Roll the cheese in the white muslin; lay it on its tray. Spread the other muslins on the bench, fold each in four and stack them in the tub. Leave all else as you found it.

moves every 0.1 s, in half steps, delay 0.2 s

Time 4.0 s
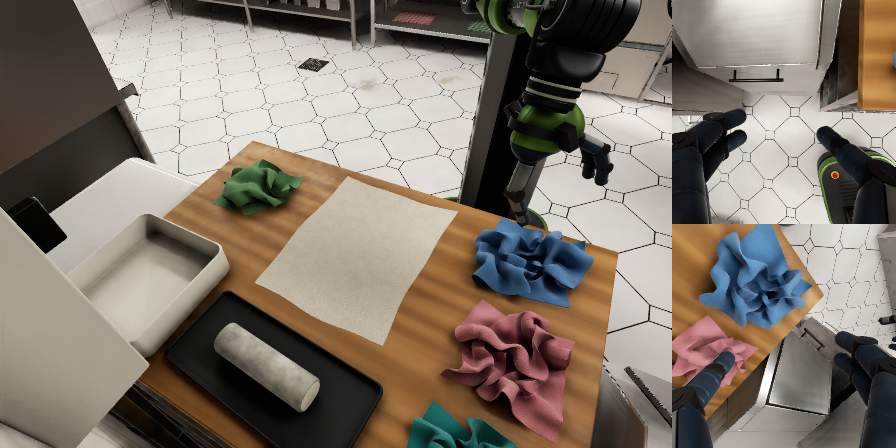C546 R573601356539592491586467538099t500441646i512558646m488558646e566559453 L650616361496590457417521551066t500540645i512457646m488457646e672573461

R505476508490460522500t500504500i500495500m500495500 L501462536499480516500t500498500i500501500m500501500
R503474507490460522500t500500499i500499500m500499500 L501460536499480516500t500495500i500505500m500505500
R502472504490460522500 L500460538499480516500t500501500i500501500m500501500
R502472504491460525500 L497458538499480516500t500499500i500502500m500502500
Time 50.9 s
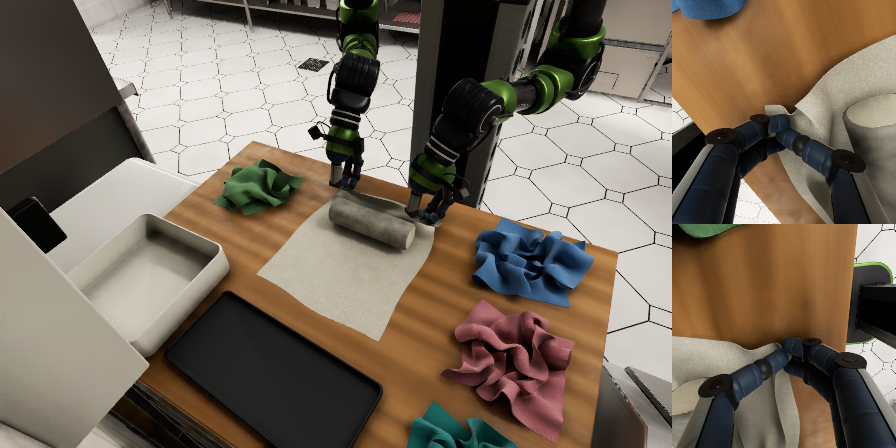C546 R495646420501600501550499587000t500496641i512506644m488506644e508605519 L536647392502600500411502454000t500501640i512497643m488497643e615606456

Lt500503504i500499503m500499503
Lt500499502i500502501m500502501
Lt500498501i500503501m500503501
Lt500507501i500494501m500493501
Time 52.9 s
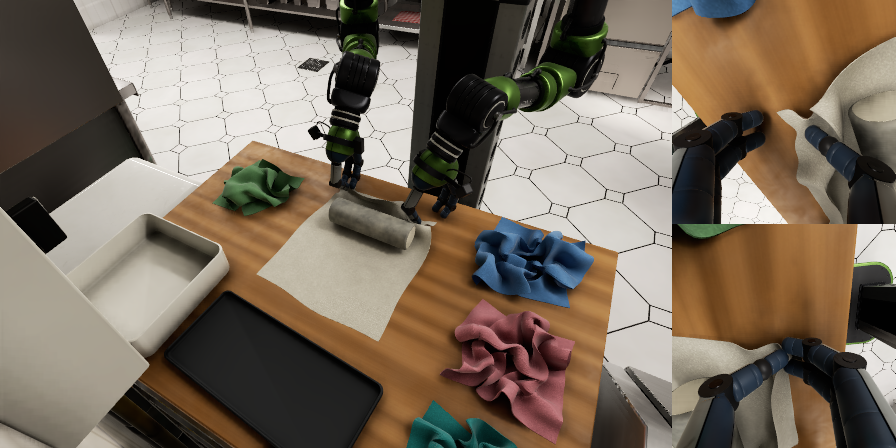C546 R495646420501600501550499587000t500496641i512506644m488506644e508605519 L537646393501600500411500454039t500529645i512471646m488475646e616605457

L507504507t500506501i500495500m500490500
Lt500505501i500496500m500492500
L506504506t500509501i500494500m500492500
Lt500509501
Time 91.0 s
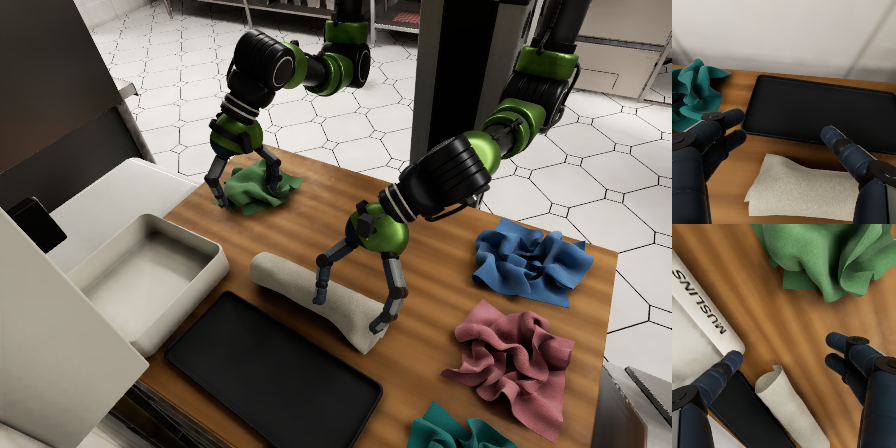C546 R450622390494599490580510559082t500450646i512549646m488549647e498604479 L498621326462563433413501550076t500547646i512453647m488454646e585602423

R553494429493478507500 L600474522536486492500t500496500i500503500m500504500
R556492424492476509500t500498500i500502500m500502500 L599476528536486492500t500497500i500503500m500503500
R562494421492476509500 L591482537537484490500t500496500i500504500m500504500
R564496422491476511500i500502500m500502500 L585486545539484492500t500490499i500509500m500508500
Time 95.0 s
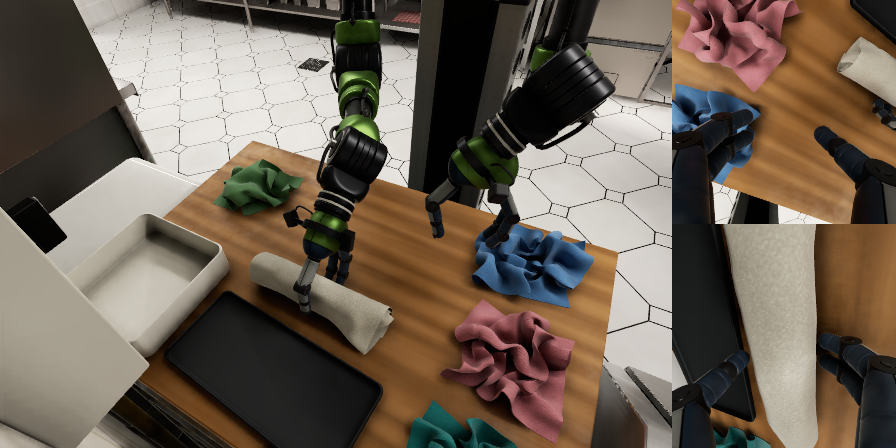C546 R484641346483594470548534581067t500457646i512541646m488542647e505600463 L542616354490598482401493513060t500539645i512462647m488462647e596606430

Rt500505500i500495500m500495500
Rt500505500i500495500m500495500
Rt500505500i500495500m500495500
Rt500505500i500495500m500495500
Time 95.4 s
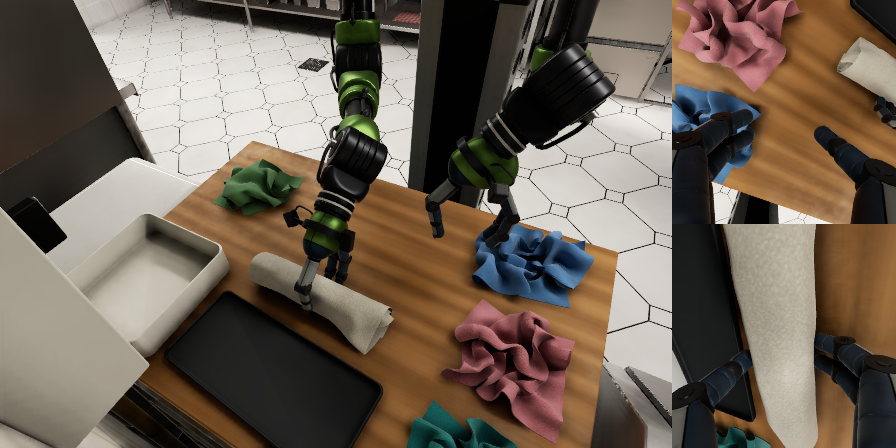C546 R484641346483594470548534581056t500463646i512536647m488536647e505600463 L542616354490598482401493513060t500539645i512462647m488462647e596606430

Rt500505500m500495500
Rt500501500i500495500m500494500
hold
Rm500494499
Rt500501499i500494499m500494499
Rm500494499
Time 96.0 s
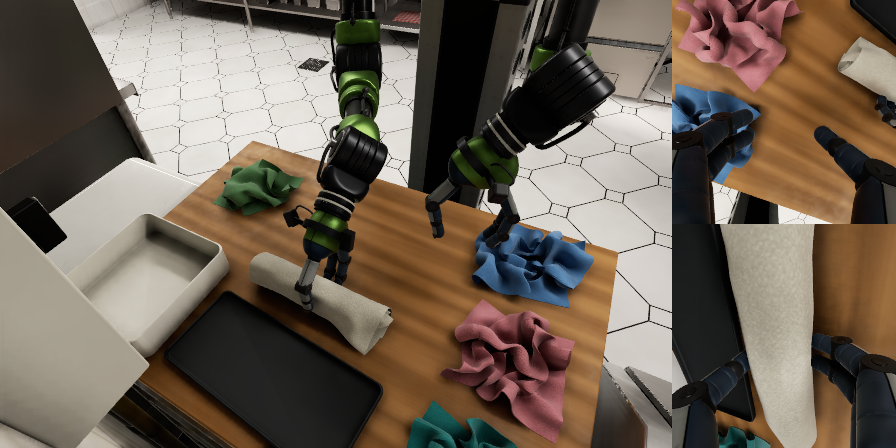C546 R484641346483594471548534581053t500463646i512534647m488533647e505600463 L542616354490598482401493513060t500539645i512462647m488462647e596606430

Rt500501500
Rt500501500i500495500m500494500
Rt500501500
Rt500501500i500495500m500494500
Rt500500499i500494500m500493499
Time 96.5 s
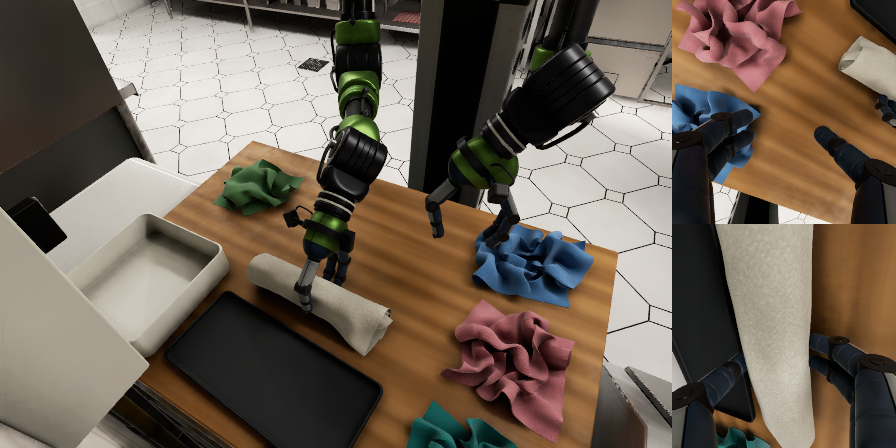C546 R484641346483594471548534581053t500461646i512531647m488531647e505600463 L542616354490598482401493513060t500539645i512462647m488462647e596606430

Rm500493499
Rt500500499i500494500m500493499
Ri500493499m500493499
Rt500501500i500493499m500493499
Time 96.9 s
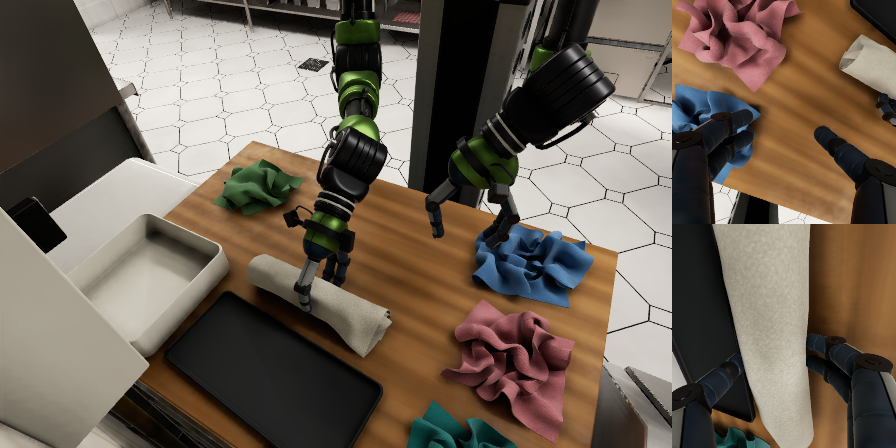C546 R484641346483594471548534581053t500458645i512529647m488528648e505600463 L542616354490598482401493513060t500539645i512462647m488462647e596606430

Rt500501500i500493499m500493499
Rt500501500i500493499m500493499
Rt500501500i500493499m500493499
Rt500501500i500493499m500493499
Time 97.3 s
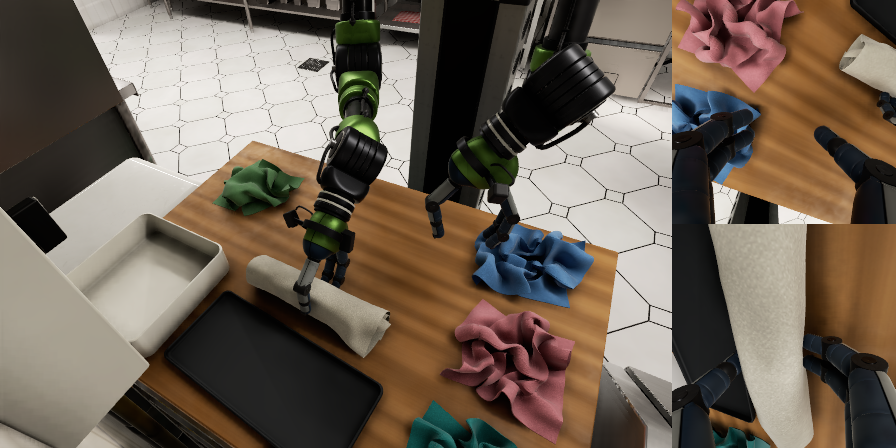C546 R484641346483594471548534581052t500456645i512525647m488525647e505600463 L542616354490598482401493513060t500539645i512462647m488462647e596606430

Rt500501500i500493499m500493499
Rt500501500i500493499m500493499
Rt500501500i500493499m500493499
Rt500501500i500493499m500493499
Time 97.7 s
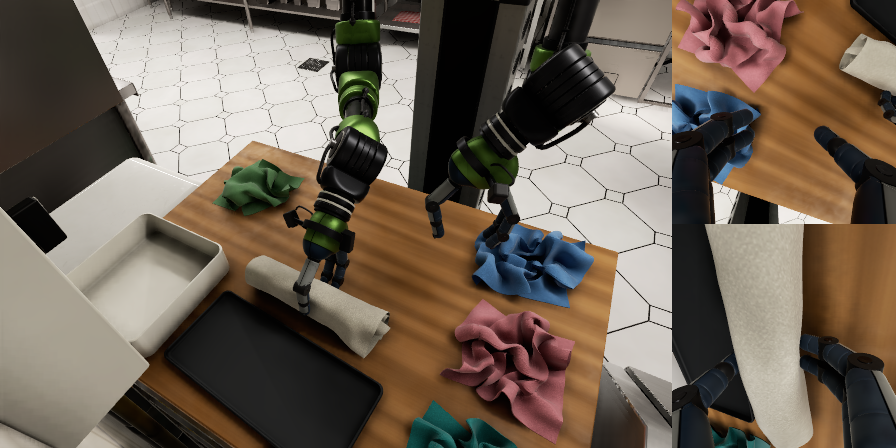C546 R484641346483594471548534581052t500453645i512522647m488522647e505600463 L542616354490598482401493513060t500539645i512462647m488462647e596606430

Rt500501500i500493499m500493499
Rt500501500i500492499m500492499
Rt500501500i500492499m500492499
Ri500492499m500492499
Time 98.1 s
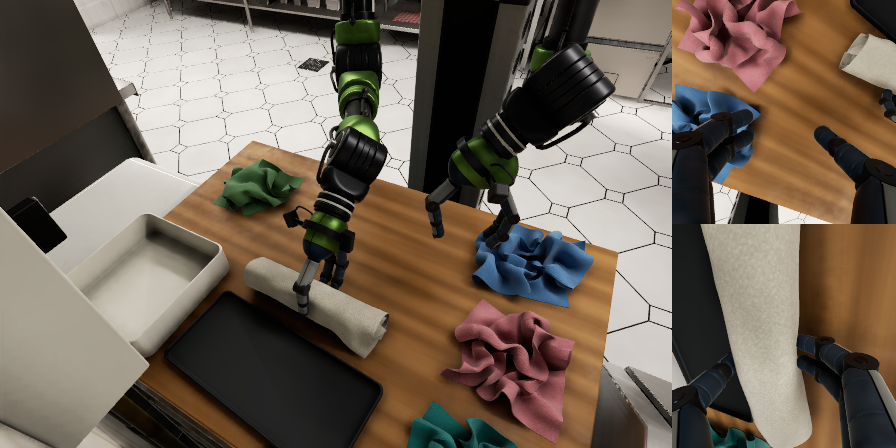C546 R484641346483594471548534581052t500450645i512520648m488519648e505600463 L542616354490598482401493513060t500539645i512462647m488462647e596606430

Rt500501500i500491498m500491498
Ri500491498m500491498
Ri500490498m500491498
Rt500502501m500491499
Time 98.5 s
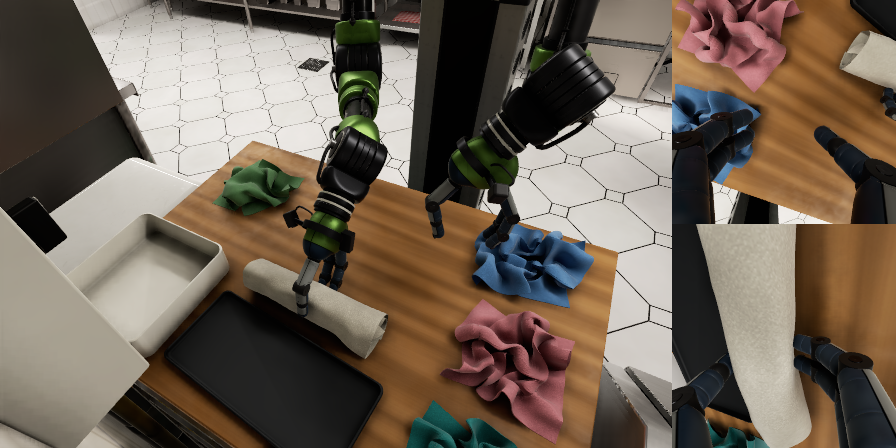C546 R484642346483594471548534581052t500447645i512516648m488516648e505600463 L542616354490598482401493513060t500539645i512462647m488462647e596606430

Ri500496498m500491498
Rt500502501m500490498
Ri500495498m500494497
Rt500510501i500491497m500490496
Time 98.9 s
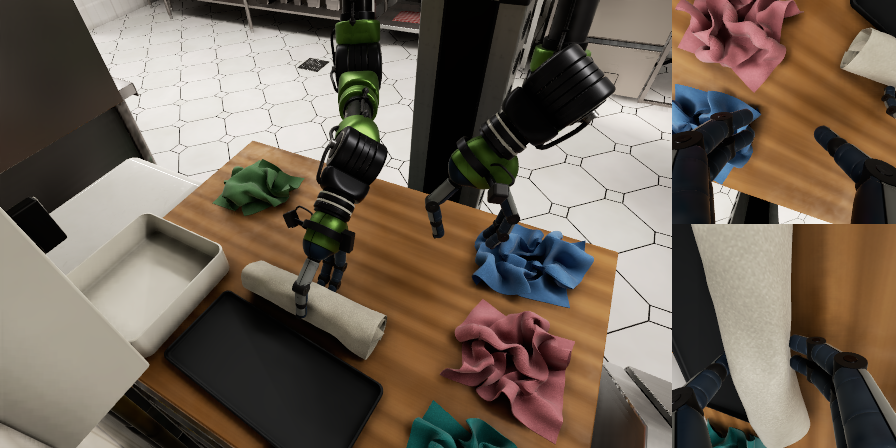C546 R484642346483594471548534581051t500444645i512513648m488512649e505600463 L542616354490598482401493513060t500539645i512462647m488462647e596606430

Rt500518500i500486495m500485493
Rt500523500i500484493m500482492
R501498503
Ri500484493m500483492
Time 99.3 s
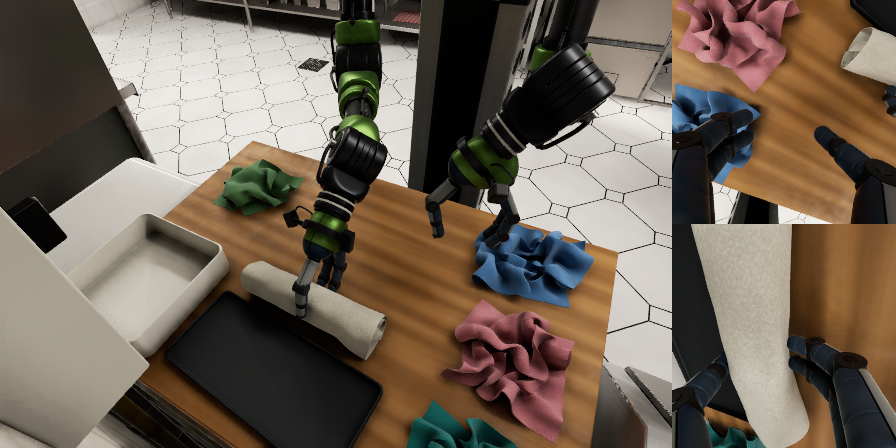C546 R484641346483594471548534581050t500444645i512511647m488511648e505600463 L542616354490598482401493513060t500539645i512462647m488462647e596606430

hold
hold
hold
hold
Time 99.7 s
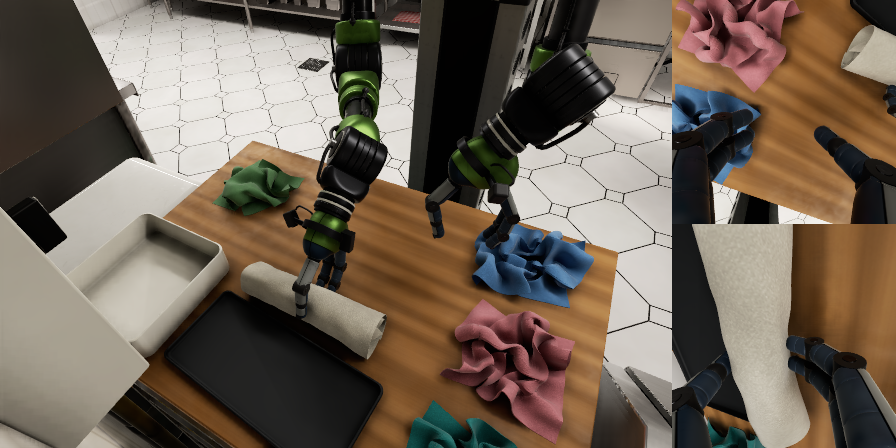C546 R484641346483594471548534581049t500444645i512510647m488510648e505600463 L542616354490598482401493513060t500539645i512462647m488462647e596606430

R501488503
R499476502501500498500
R497458498504500498500
R494442491505500496500
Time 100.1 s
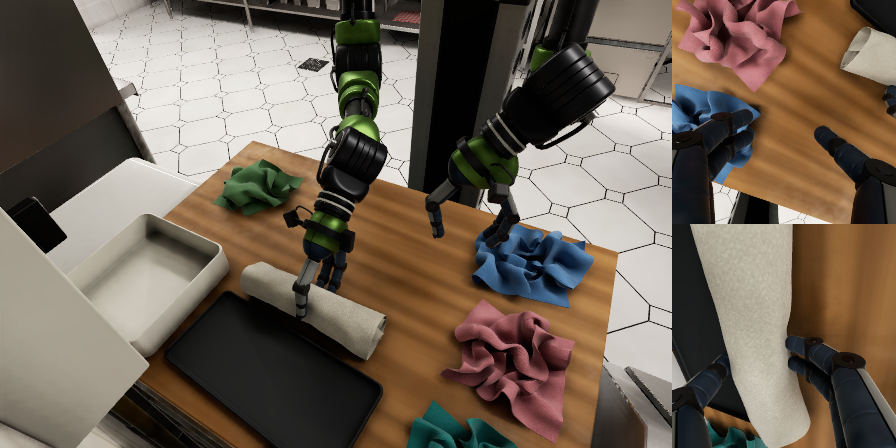C546 R484641346483594471548534581049t500444645i512510647m488510648e505600463 L542616354490598482401493513060t500539645i512462647m488462647e596606430

R485442476505502496500
R475448460505502496500
R466460445505502496500
R460470436505504496500
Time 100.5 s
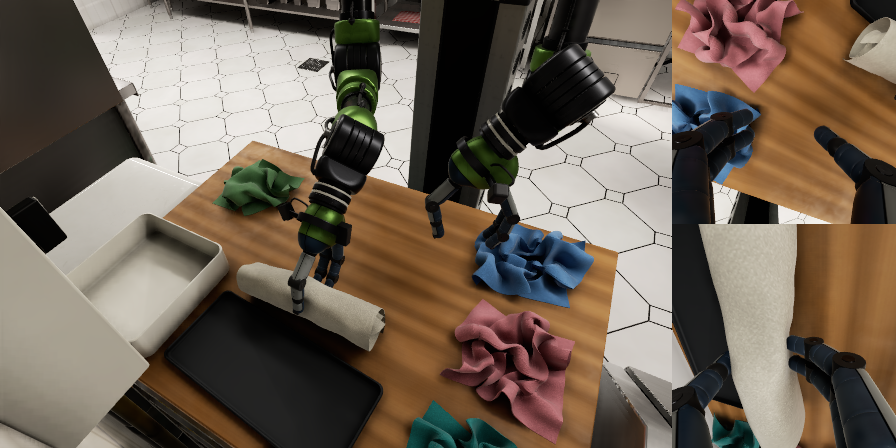C546 R483635345485595473549531582048t500445645i512510647m488511648e505598460 L542616354490598482401493513060t500539645i512462647m488462647e596606430

R457478434t500519499i500485493m500483492
R458482433500504500500t500519499m500483493
R457486434t500518499i500486494m500484493
R457488434497504501500t500512500i500489496m500487495
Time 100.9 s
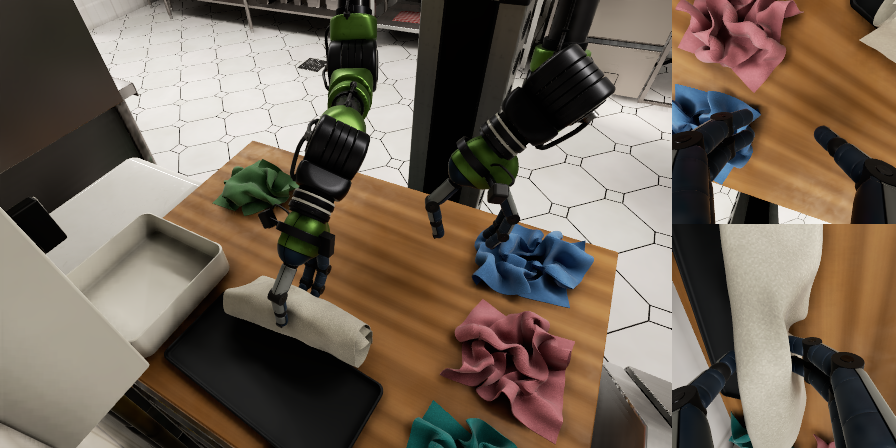C546 R477630335487596476551527582043t500448646i512508647m488509647e502592449 L542616354490598482401493513060t500539645i512462647m488462647e596606430

R457490434t500507500i500493497m500490496
R457492434494504501500t500506500i500494498m500492497
R457496437t500506500
R463504443494502501500t500505500i500495499m500494498
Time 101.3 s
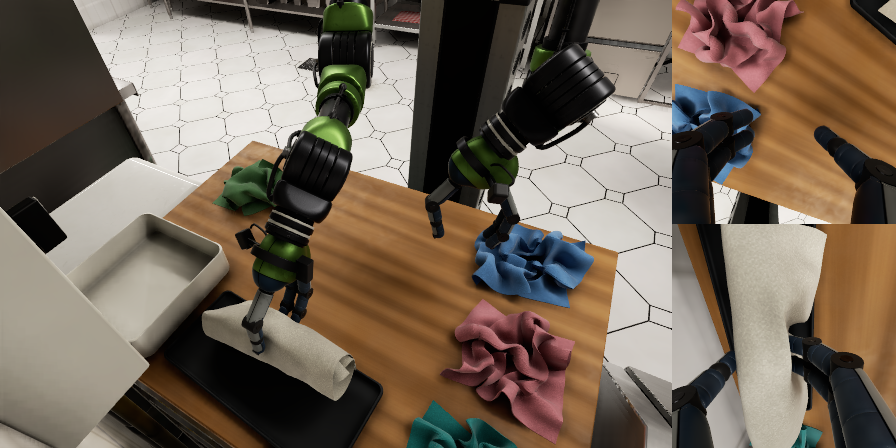C546 R471629324486596477552527581043t500448646i512508647m488509648e499583438 L542616354490598482401493513060t500539645i512462647m488462647e596606430

R470512454494500501500t500505500i500495499m500495499
R478512467t500505500i500498502m500499502
R486508484496500502500t500505500i500499502
Rt500505500
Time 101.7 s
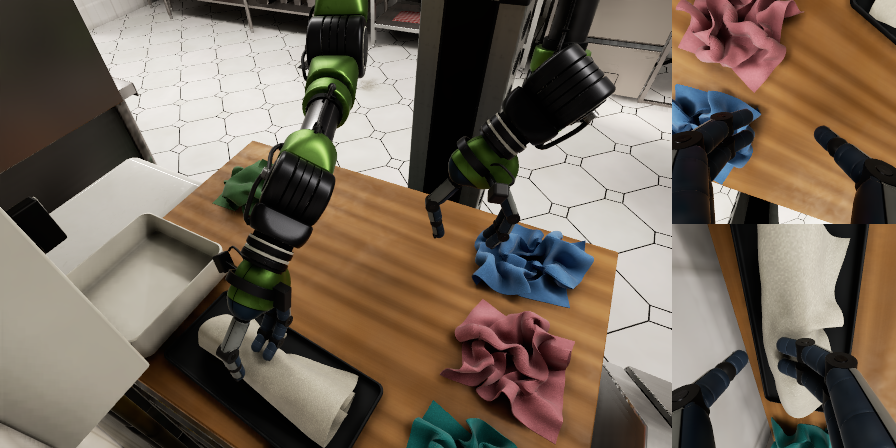C546 R465629314486596474553529579027t500456646i512501645m488499644e496572428 L542616354490598482401493513060t500539645i512462647m488462647e596606430

Rt500505500
Rt500505500
Rt500505500
Rt500505500
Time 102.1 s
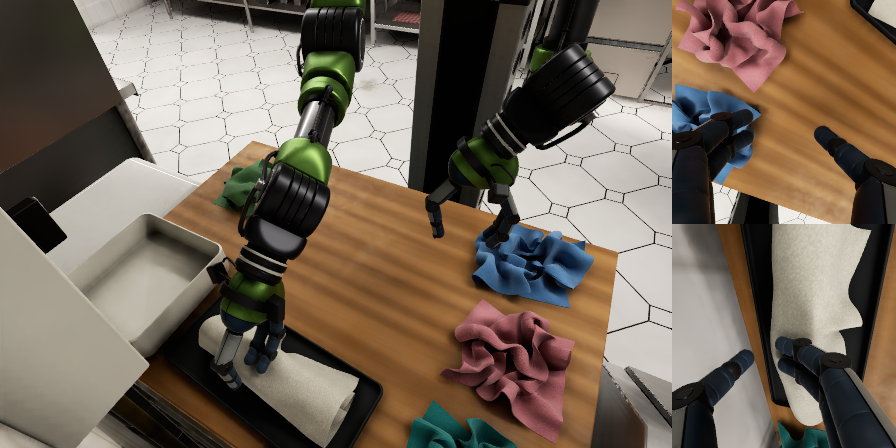C546 R463631311485595473553531579021t500462646i512500647m488500647e495569425 L542616354490598482401493513060t500539645i512462647m488462647e596606430

Rt500505500
Rt500505500
Rt500505500
Rt500505500
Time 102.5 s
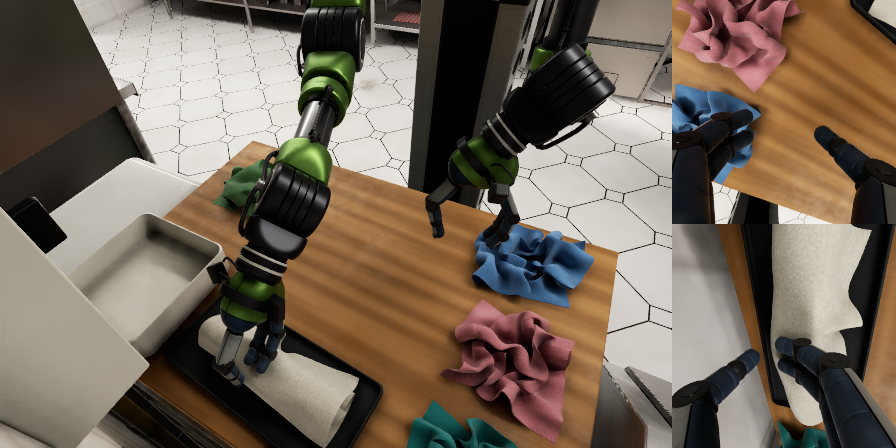C546 R463631311485595473553531579015t500468646i512500647m488500647e495569425 L542616354490598482401493513060t500539645i512462647m488462647e596606430

Rt500505500
Rt500505500
Rt500505500
Rt500505500
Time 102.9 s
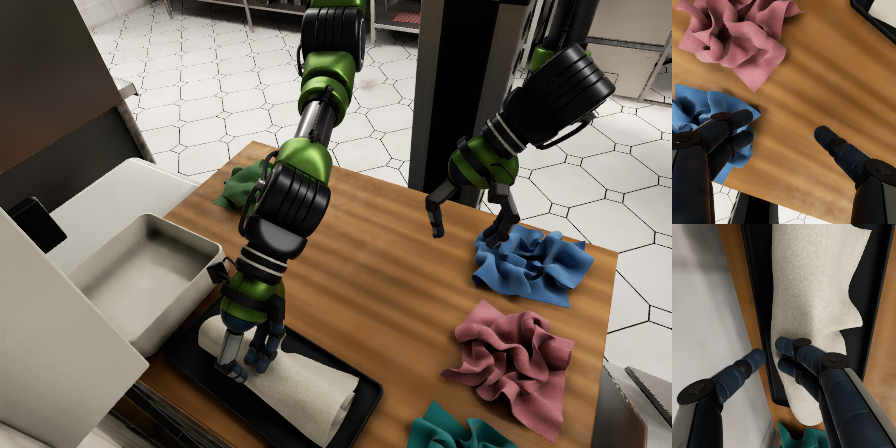C546 R463631311485595473553531579009t500474646i512500647m488500647e495569425 L542616354490598482401493513060t500539645i512462647m488462647e596606430

Rt500505500
R501496503t500505500
R501494503t500507500i500508500m500508500
R502492504t500506500i500511500m500511500
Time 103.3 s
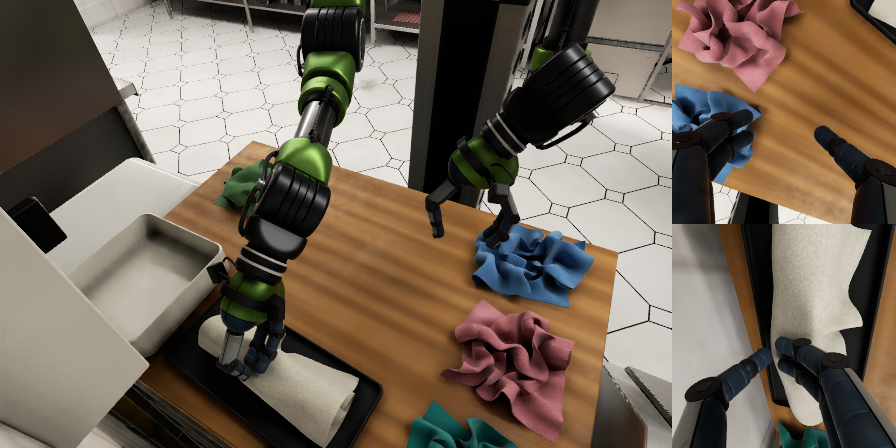C546 R463631311485595473553531579003t500480646i512500647m488500647e495569425 L542616354490598482401493513060t500539645i512462647m488462647e596606430

R501490506t500505500i500509500m500509500
R503488507501502498500t500499500i500509500m500509500
R503488507t500499500i500504500m500504500
R504488505t500495500i500507500m500506500
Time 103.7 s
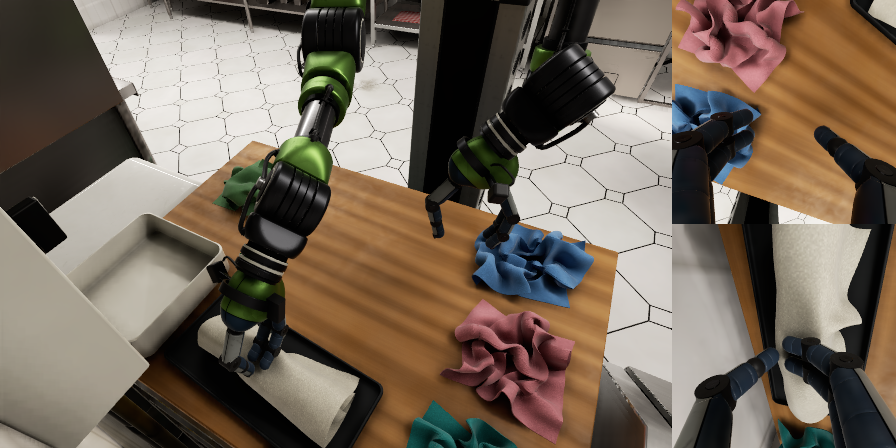C546 R463630311485595473553531579004t500487646i512508647m488509647e495569425 L542616354490598482401493513060t500539645i512462647m488462647e596606430

R504488505t500498500i500503500m500502500
R504490505t500494500i500506500m500506500
R505490508501502498500t500498500i500502500m500503500
R505492508t500494500i500506500m500507500
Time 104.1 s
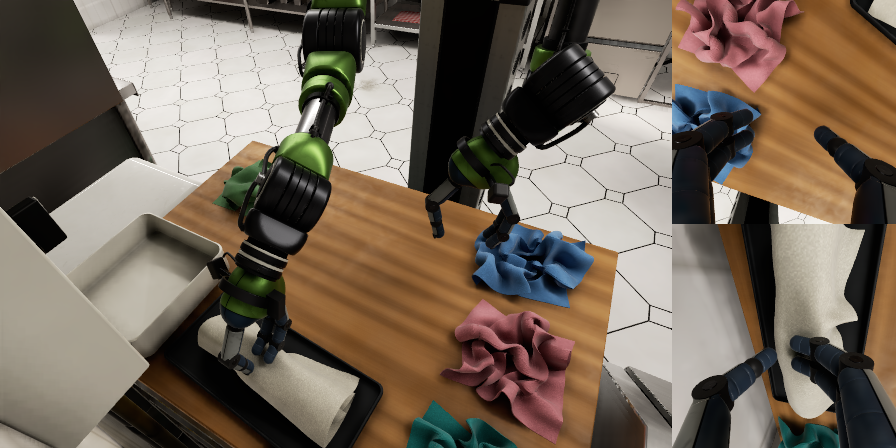C546 R464628312485595473554530579014t500484646i512515647m488515647e495570426 L542616354490598482401493513060t500539645i512462647m488462647e596606430

R506492506t500498500i500502500m500502500
Rt500493500i500507500m500507500
R504496505t500498500i500502500m500502500
R505496508t500493500i500507500m500507500
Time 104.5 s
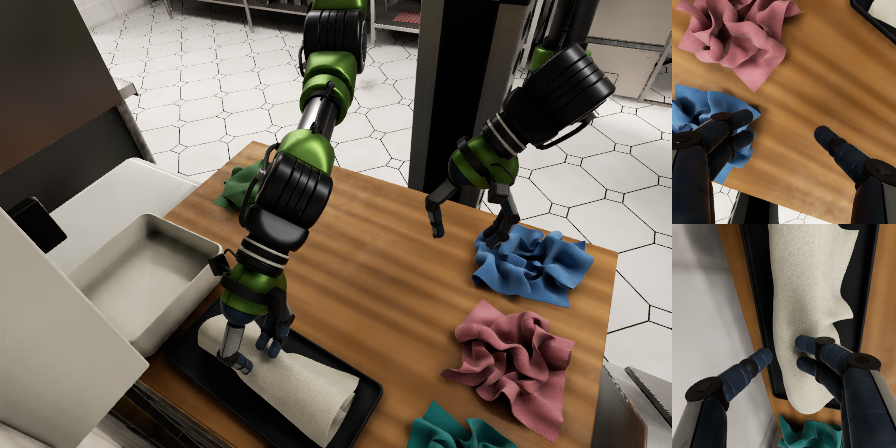C546 R464627312485595474555530578024t500479646i512520647m488520647e495570426 L542616354490598482401493513060t500539645i512462647m488462647e596606430

R505498508501502498500t500498500i500502500m500502500
R506498506t500493500i500507500m500507500
R506496506t500498500i500502500m500502500
R506496506t500493500i500507500m500507500
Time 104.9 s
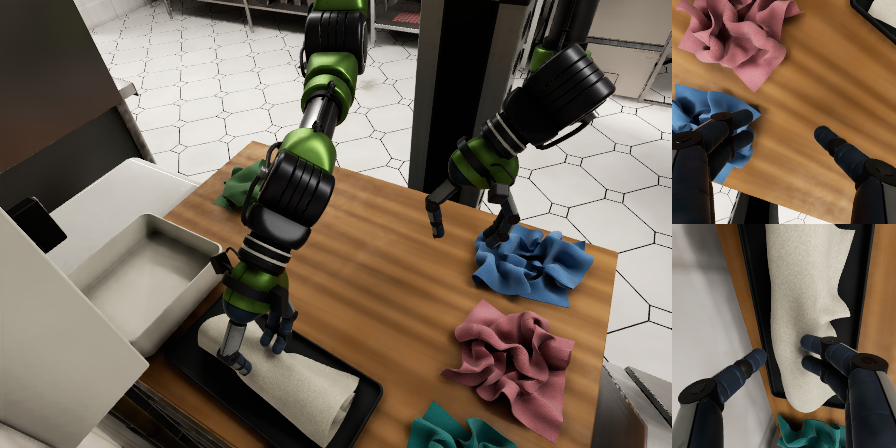C546 R465627313486596474555529578035t500473646i512525647m488525647e496571427 L542616354490598482401493513060t500539645i512462647m488462647e596606430

R506498506t500498500i500502500m500502500
R506500506t500493500i500508500m500507500
R506500509501502498500t500498500i500502500m500502500
R506500509t500493500i500508500m500508500
